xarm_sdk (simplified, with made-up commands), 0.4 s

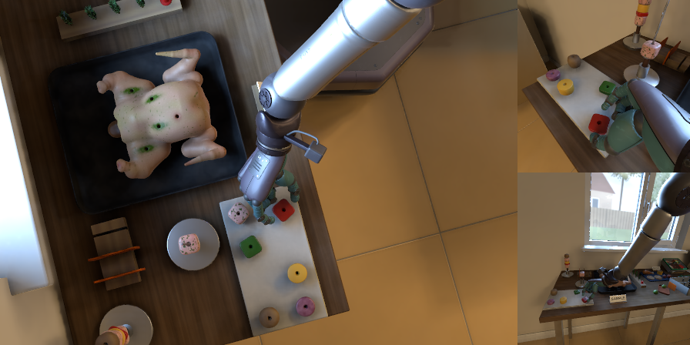R 587 298 35, 5 57 -82, 100 -8 0, 27, tips 15 18 124, 15 76 125, 6 43 75, -10 40 66, -21 39 60. Camera 667 311 1333, -7 -7 -99, -69 72 0
arm.set_servo_cartesian([586.9, 298.0, 34.9, 179.9, -34.7, 85.6])
arm.set_gripper_position(238)
arm.move_thumb(15.1, 17.7, 124.1)
arm.move_index(15.3, 75.7, 125.1)
arm.move_middle(6.3, 43.3, 74.6)
arm.move_ring(-9.7, 40.3, 66.3)
arm.move_little(-21.5, 39.2, 59.6)

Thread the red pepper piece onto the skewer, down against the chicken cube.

arm.set_servo_cartesian([587.2, 299.2, 22.8, 179.8, -34.7, 85.6])
arm.move_thumb(15.1, 18.4, 124.1)
arm.move_index(15.2, 75.5, 125.1)
arm.move_middle(6.3, 43.8, 74.3)
arm.move_ring(-9.8, 39.6, 66.2)
arm.move_little(-21.1, 39.0, 59.5)
